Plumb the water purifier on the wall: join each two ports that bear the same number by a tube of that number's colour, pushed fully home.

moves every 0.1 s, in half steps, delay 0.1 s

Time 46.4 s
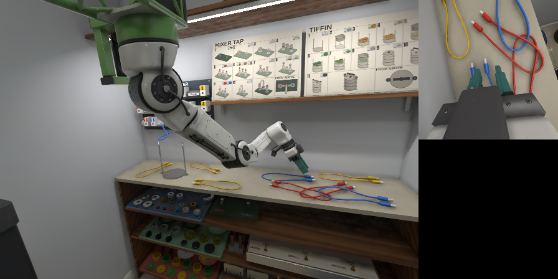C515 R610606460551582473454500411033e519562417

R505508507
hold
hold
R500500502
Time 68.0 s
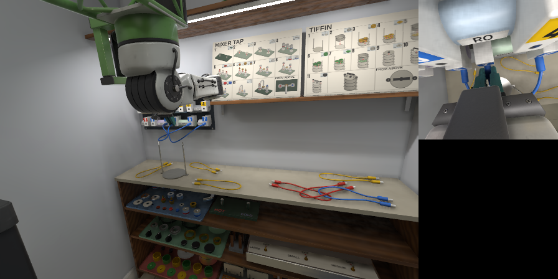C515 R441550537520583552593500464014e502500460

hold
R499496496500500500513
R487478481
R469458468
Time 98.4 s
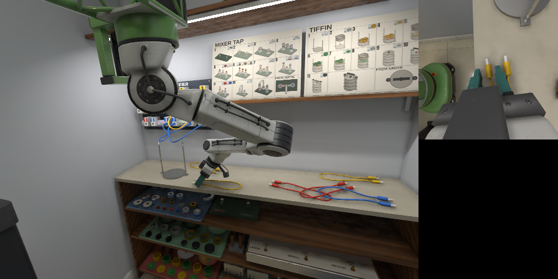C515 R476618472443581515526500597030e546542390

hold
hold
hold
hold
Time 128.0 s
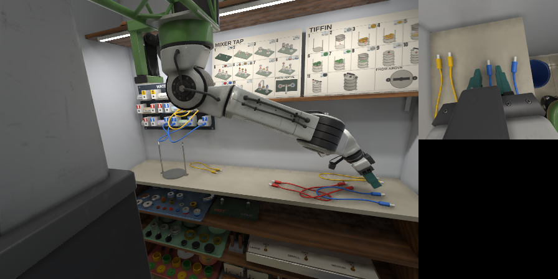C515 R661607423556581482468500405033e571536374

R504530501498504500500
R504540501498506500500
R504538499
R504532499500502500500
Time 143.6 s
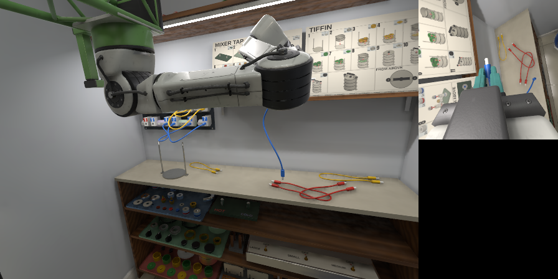C515 R585498436569567527474558423014e534500345

R390492544493468513500
R378496552490460519500
R376500554490458522500e505462515
R374504552487458524500e506456520
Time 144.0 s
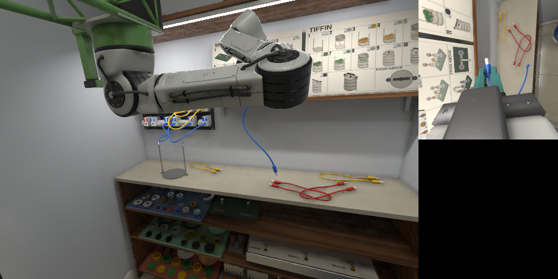C515 R564498444555574538487552416014e535499348

R373506547487460524500e510468532
R373508547489462524500e514482545
R373510545490464522500e515486552
R374510543492466521500e513486559
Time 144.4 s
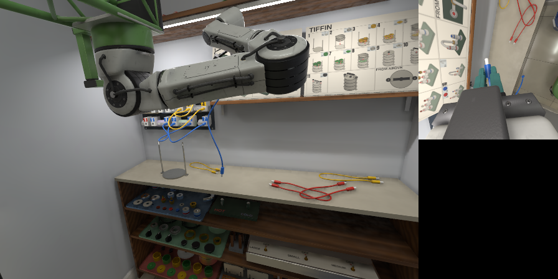C515 R537499454531585543504544410014e537492355

R374510543492470519500e513484559
R375510546495472517500e509478569
R377510548495474515500
R379510548497478514500
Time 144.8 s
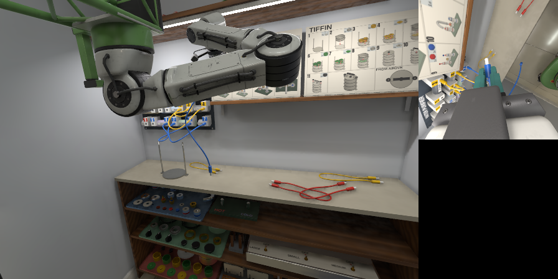C515 R510502463511590543518540410014e539488368

R379508548498480512500
R382508551498482510500
R386508556499484508500
R387508558499486504500e480466604
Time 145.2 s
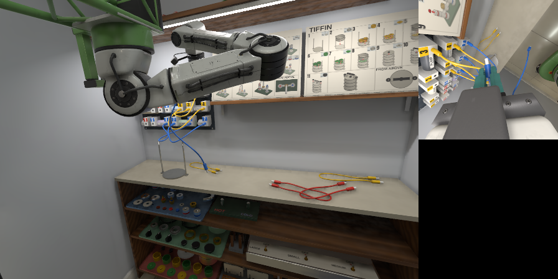C515 R485504473498591541528540413014e539484387

R389506560502486502500
R392506563502488502500
R394506565502488502500
R396506568500490498500
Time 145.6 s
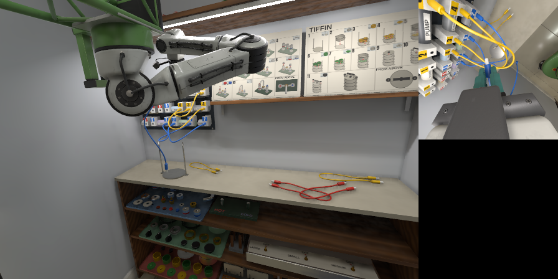C515 R458506488492591541536541416014e531477417

R397504570501490496500e435470606
R399504572503490496500e429472598
R403504573503490494500
R404508576502490490500
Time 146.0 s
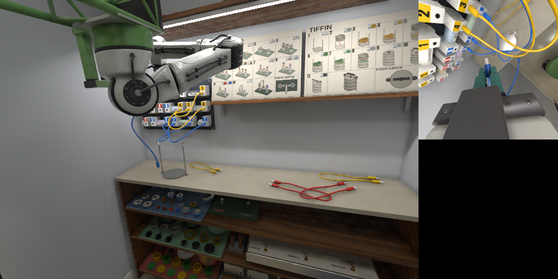C515 R436507503492591540544540419014e515471438

R406510578502490488500
R408510578503490484500e397486580
R410514579503488482500e389486573
R412522579502484478500e383496568
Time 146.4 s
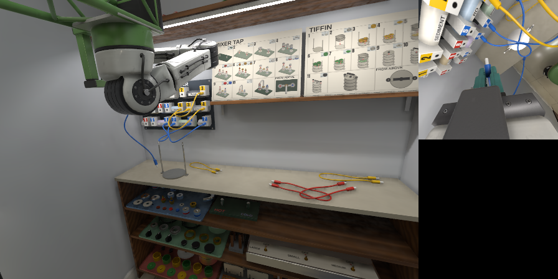C515 R416510519499591541554535423014e492468456

R418534580503480472500e381506561
R427552574505472464500e384516551
R441570564506464458500e398530542
R466588549508460457500e431538530
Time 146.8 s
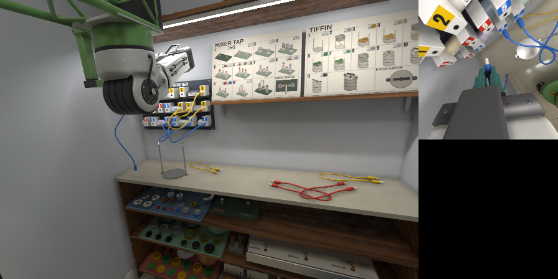C515 R401518532511589544572523434014e473470465

R490604533507458461500e463544522
R508608522504462468500e491548515
R517602517502470476500e504548511
R515578515503480486500e507540507
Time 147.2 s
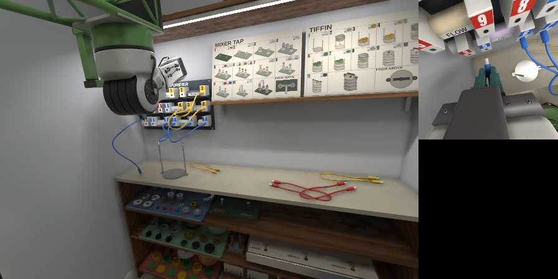C515 R398540539521583552591504458014e463478470

R512552512501490494500e503526505
R507524507e502514502
hold
hold
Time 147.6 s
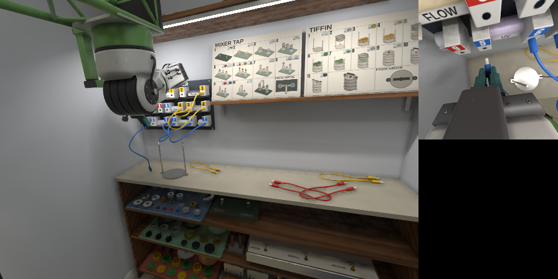C515 R400549541520582554593500464014e463485471

hold
hold
hold
hold
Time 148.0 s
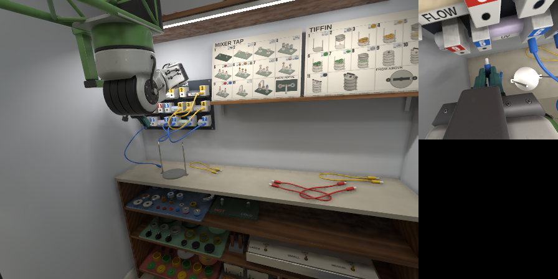C515 R400549541520582554593500464014e463485471

hold
hold
hold
R500498500
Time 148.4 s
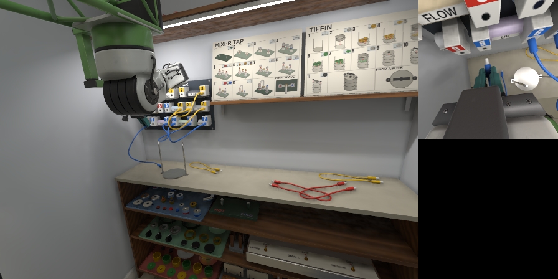C515 R400549541520582554593500464014e463485471

hold
hold
hold
hold
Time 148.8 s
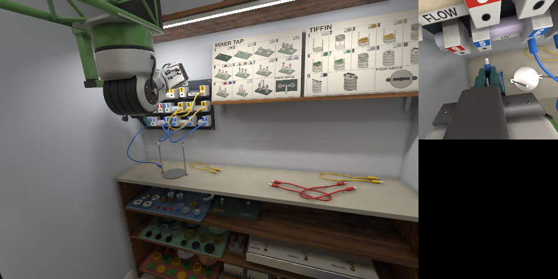C515 R400549541520582554593500464014e463485471

hold
R504498509
R508498520
R510498522
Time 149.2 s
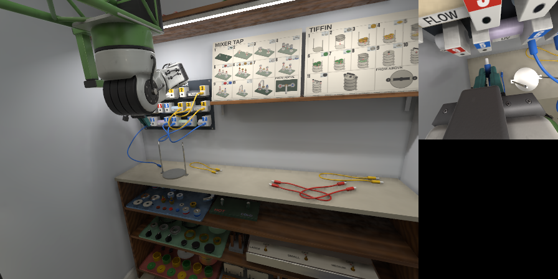C515 R401549543521582554593500464014e463485471

R507498518
R504498511
R502500509
R504500509
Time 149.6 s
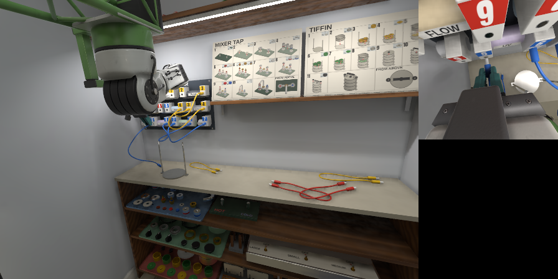C515 R402549546520582554593500464014e463486471

R506500513
R507498516
R508498520
R516498525500500500500e498496500
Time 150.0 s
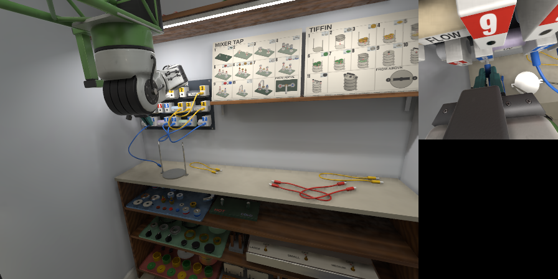C515 R403549549520582553593500464013e462487472

R520498526500500500500
R523498531
R525498531502500498500
R523498529
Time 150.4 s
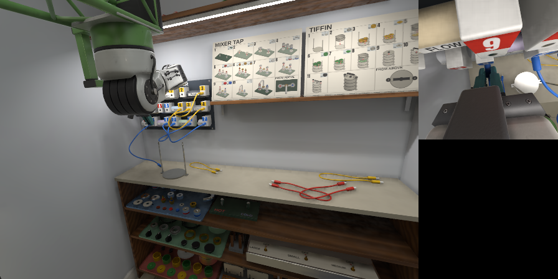C515 R403549550519584551594500465014e462486472

R521498526
R511498516511502498500
R503498507513502496500
R501498504
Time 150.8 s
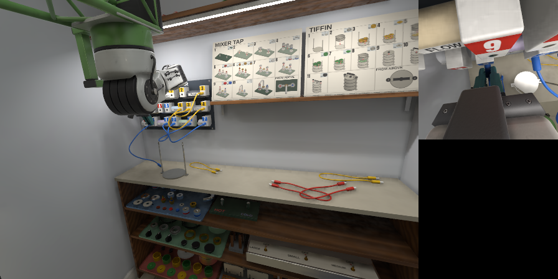C515 R404549550520583552593500464014e462487472

hold
hold
R500500500500500500500
hold
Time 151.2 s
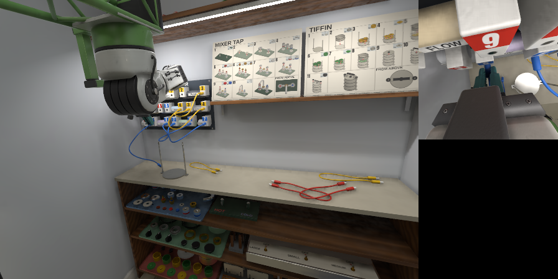C515 R404549550520583553593500464013e462487472

hold
hold
hold
hold
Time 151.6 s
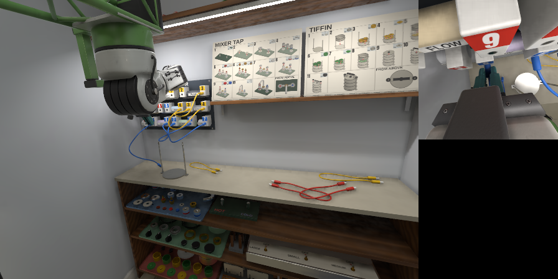C515 R403549550520582553593500464014e462487472

hold
hold
R498500500500500500510
R498500500500500500508
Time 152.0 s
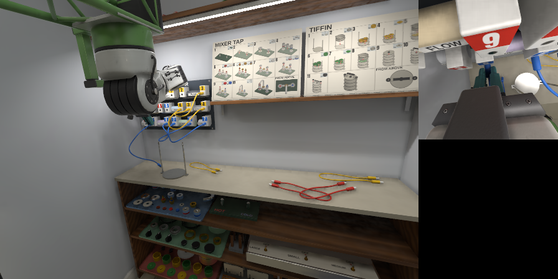C515 R403549550520582553593500464014e462487472

hold
hold
hold
hold
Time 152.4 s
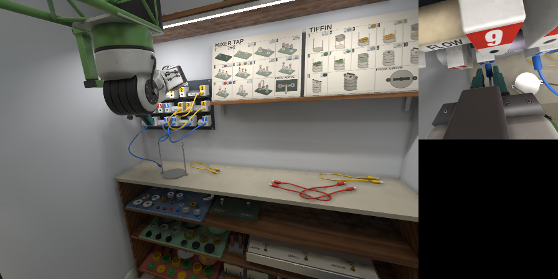C515 R403549550520582553593500464024e461487472

R499494494502498500510
R493478474502494498500
R485464450503488496500
R472472423507472495500e535464486
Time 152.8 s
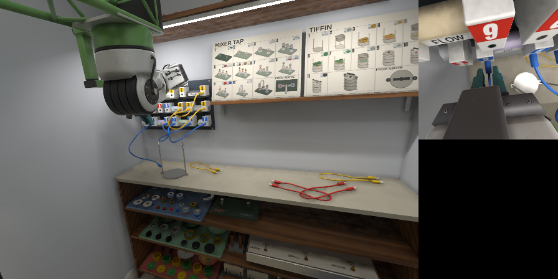C515 R401545545519581555595499469029e464484471

R465492404512458490500e544470484
R464520400517452487500e537492489
R463544404519452485500e527512495
R466562408521454484500e512526502
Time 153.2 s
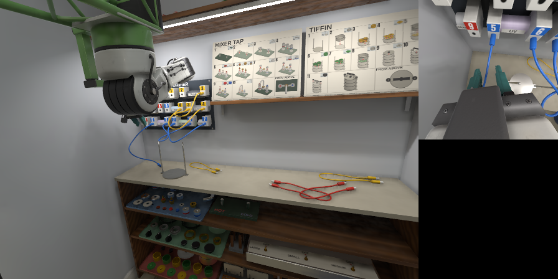C515 R395546527507574567600494496034e471480469

R468570412522456482500e492540509
R469574417522460480500e477548514
R470578421524464480500e462552517
R470586433525464476500e458576517
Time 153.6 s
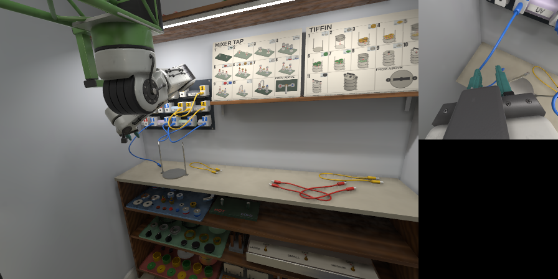C515 R389561509494562578594478525034e470488470

R470590456525468476500
R473584501518478481500e493632497
R478568541510486488500e519632483
R488550551505494493500e517592483
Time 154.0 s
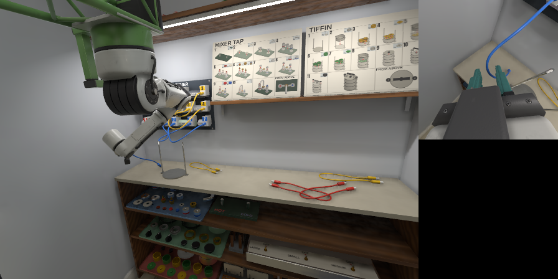C515 R383580503486551585584460538034e464508472

R493526539e506540491
R498510522
hold
hold
